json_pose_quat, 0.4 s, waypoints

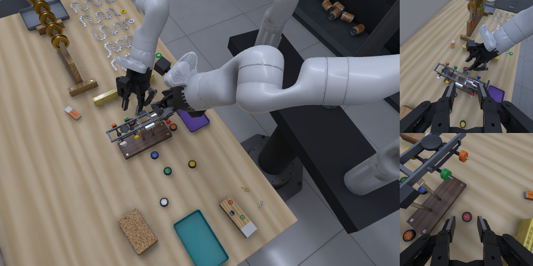R 694 -163 73, 43 40 -81, 68 -73 0, 40. L 630 -23 262, 35 -57 -74, -84 -55 2, 40. Camera 744 364 828, -25 -41 -88, -91 40 7
{"right": {"position": [0.694, -0.163, 0.073], "rotation": [0.114, -0.884, -0.350, -0.287], "gripper": 0.040}, "left": {"position": [0.630, -0.023, 0.262], "rotation": [0.179, 0.823, -0.442, 0.311], "gripper": 0.040}}

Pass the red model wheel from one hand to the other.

{"right": {"position": [0.697, -0.162, 0.067], "rotation": [0.121, -0.878, -0.351, -0.302]}, "left": {"position": [0.636, -0.038, 0.269], "rotation": [0.206, 0.807, -0.418, 0.364]}}
